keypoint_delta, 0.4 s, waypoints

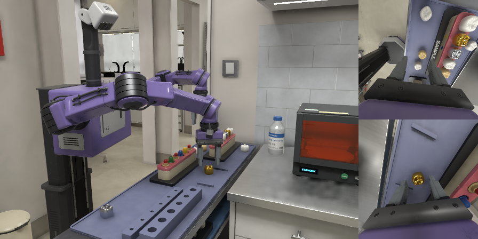R 109 391 1064, 0 100 0, -99 0 -11, 55. L 98 307 1369, 0 100 0, 89 0 -45, 55. Base. Camera 445, 0 21 98, 100 1 0

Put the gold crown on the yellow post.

R500526499500501502501501499 L500500500 B500500500
